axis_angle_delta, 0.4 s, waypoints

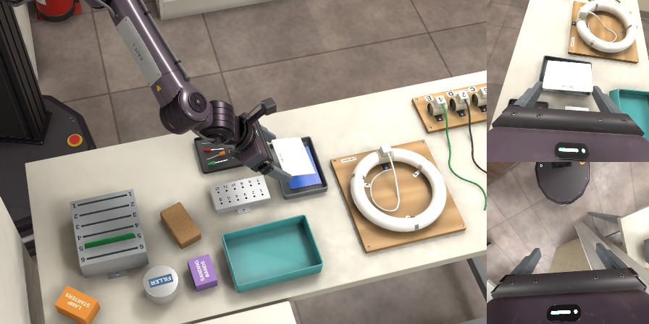R 376 19 263, 0 0 -100, 0 100 0, 110. L 343 820 76, -19 59 -78, 93 37 5, 99. Base. Camera 1220 801 1395, -54 -3 -84, -9 100 2

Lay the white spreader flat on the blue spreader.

right position: 0.0 -0.1 0.0; rotation: 0.99 -0.01 -0.13 0.1
left position: -0.8 1.5 -3.0; rotation: 0.11 0.84 -0.54 3.6; gripper: 9.0
base: 0.0 0.0 0.0
